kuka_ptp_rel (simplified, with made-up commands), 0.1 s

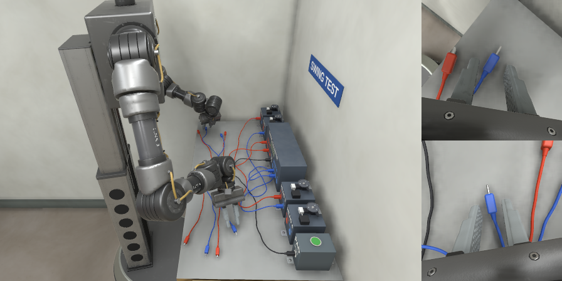R joints 1 36 -50 105 9 -98 125, 316 -351 809, 7 -50 -86, -99 -14 0, 26. L joints 4 26 -41 96 13 -107 129, 340 335 810, -12 49 -87, 97 24 0, 32. Torso joints 916. Base. Camera 147 -963 1590, 13 82 -56, 98 -18 -3

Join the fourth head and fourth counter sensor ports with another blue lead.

R: PTP_REL {A1 -0.05, A2 -0.13, A3 0.07, A4 -0.80, A5 0.05, A6 0.74, A7 -0.12}
L: PTP_REL {A1 -0.15, A2 0.00, A3 0.17, A4 -0.47, A5 0.06, A6 0.58, A7 -0.17}
